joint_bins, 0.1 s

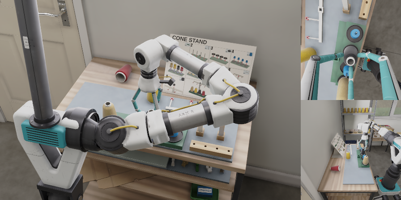R joints 134 70 -107 131 -74 93 79, 373 -234 136, 0 0 -100, -94 34 0, 51, tips 0 -33 199, 27 16 199, -27 16 199. Torso joints 197. Base. Camera -555 -522 1103, 70 22 -68, 26 -96 -4

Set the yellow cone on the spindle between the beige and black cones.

129 122 130 119 131 130 123 107 128 126 128 129 129 128 126 129 128 128 128 128 128
